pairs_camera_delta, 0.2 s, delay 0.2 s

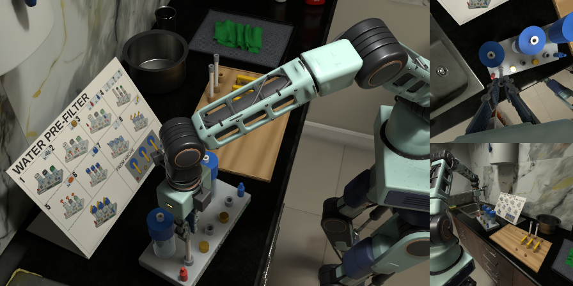R -58 182 1036, -1 65 76, 55 -63 55, 14. Base. Camera 1082, 0 -66 -75

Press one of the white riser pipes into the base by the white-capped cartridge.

position x=+1 y=+14 z=+18 rotation rx=+0.4 ry=+0.8 rz=-0.7 grip=-14
